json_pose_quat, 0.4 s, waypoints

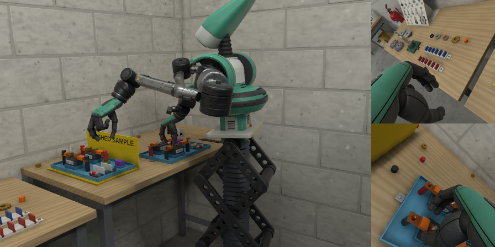R 284 39 91, -1 -1 -100, 96 -28 0, 39, tips 15 20 124, 24 74 125, 6 73 125, -10 40 66, -21 39 60. L 312 499 223, 0 0 -100, -71 -71 0, 36, tips 15 -21 125, 23 -72 126, 7 -72 126, -10 -40 66, -22 -39 59. Base. Camera -405 1478 502, 38 -90 -20, -92 -38 -3
{"right": {"position": [0.284, 0.039, 0.091], "rotation": [0.004, 0.799, 0.602, -0.007], "gripper": 0.039, "thumb": [0.015, 0.020, 0.124], "index": [0.024, 0.074, 0.125], "middle": [0.006, 0.073, 0.125], "ring": [-0.010, 0.040, 0.066], "little": [-0.021, 0.039, 0.060]}, "left": {"position": [0.312, 0.499, 0.223], "rotation": [0.002, 0.924, -0.383, -0.001], "gripper": 0.036, "thumb": [0.015, -0.021, 0.125], "index": [0.023, -0.072, 0.126], "middle": [0.007, -0.072, 0.126], "ring": [-0.010, -0.040, 0.066], "little": [-0.022, -0.039, 0.059]}, "base": [0.000, 0.000, 0.000]}

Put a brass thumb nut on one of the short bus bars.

{"right": {"position": [0.284, 0.039, 0.090], "gripper": 0.058, "thumb": [0.015, -0.004, 0.125], "index": [0.019, 0.099, 0.125], "middle": [0.005, 0.047, 0.095]}, "left": {"middle": [0.007, -0.073, 0.126], "ring": [-0.010, -0.040, 0.065], "little": [-0.022, -0.039, 0.060]}}
